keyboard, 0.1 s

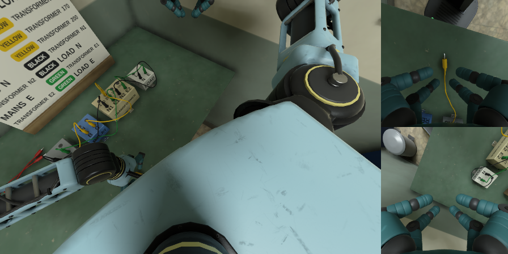R -7 270 467, 0 100 0, -100 0 5, 33, tips 19 -24 109, 19 24 109, -19 17 131, -19 -17 131. L -200 526 42, 0 100 -1, -32 -1 -95, 32, tips 19 24 109, 19 -24 109, -19 -17 131, -19 17 131. Base. Head -40 68. Camera 594, 0 93 38, 100 0 0

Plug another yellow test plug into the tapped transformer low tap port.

L> d9 f13 s3 q1 x1
